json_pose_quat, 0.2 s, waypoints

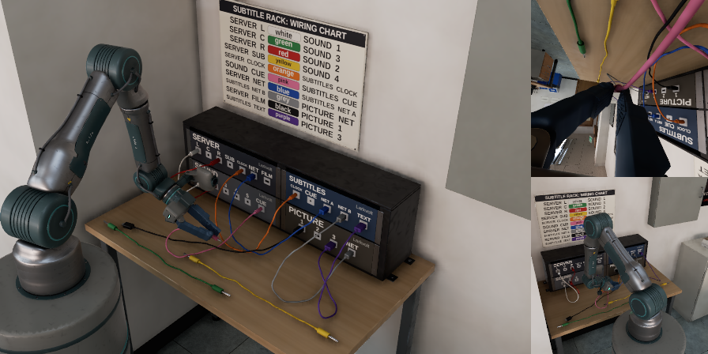R 454 -191 120, 0 -85 -53, 98 -10 15, 11. Base. Camera -738 -980 1170, 76 40 -52, 46 -89 -1
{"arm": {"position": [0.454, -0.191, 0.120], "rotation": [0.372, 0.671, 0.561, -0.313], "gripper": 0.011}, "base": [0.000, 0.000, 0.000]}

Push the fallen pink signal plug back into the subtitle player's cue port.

{"arm": {"position": [0.433, -0.229, 0.169], "rotation": [0.419, 0.574, 0.657, -0.252], "gripper": 0.009}, "base": [0.000, -0.001, 0.000]}
